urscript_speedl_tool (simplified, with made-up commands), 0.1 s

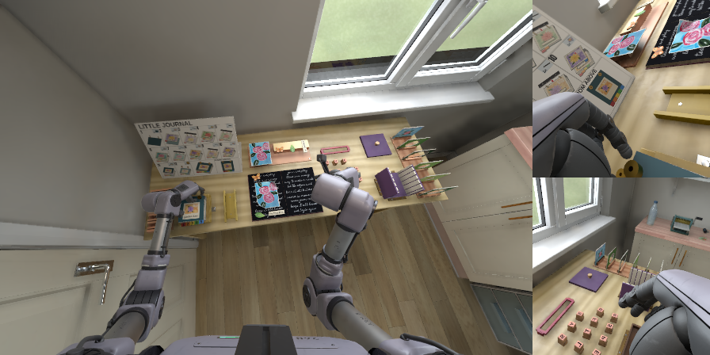R 234 571 237, -8 90 42, 98 0 17, 96, tips 15 -12 123, 26 105 124, 5 106 125, -16 106 122, -40 102 103. L -331 830 232, 0 100 -2, -54 -1 -84, 12, tips 15 -27 125, 22 -65 125, 5 -43 74, -11 -40 66, -27 -37 59. Base. Camera 1722, 0 93 37, 100 0 0

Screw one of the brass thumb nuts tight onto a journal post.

right: speedl(in_tool([0.000, 0.000, 0.000, 0.00, 0.00, 0.00]), a=5)
right: rq_move(0)
right: set_thumb([0.000, 0.000, 0.000])
right: set_index([0.000, 0.000, 0.000])
right: set_middle([0.000, 0.000, 0.000])
right: set_ring([0.000, 0.000, 0.000])
right: set_little([0.000, 0.000, 0.000])
left: speedl(in_tool([-0.009, 0.011, -0.002, -0.08, 0.01, -2.05]), a=5)
left: rq_move(223)
left: set_thumb([0.000, 0.000, 0.000])
left: set_index([0.000, 0.000, 0.000])
left: set_middle([0.000, 0.000, 0.000])
left: set_ring([0.000, 0.000, 0.000])
left: set_little([0.000, 0.000, 0.000])
set_base([0.000, 0.000, 0.00])
